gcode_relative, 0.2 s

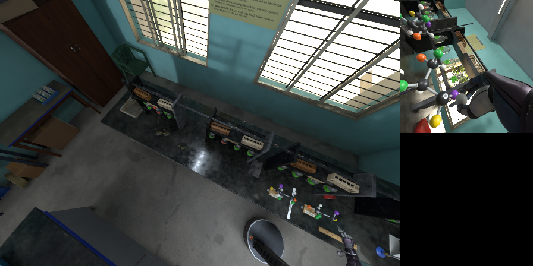R 449 -105 254, 80 12 -58, 40 62 68, 17, tips 12 24 104, 21 55 106, 5 53 105, -9 36 47, -18 35 43. Base. Camera 65 1115 1694, 32 22 -92, 54 -84 -1

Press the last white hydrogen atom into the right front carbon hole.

G91 G1 X9.9 Y22.3 Z0.3 A0.5 B-3.4 C0.7 S1.9
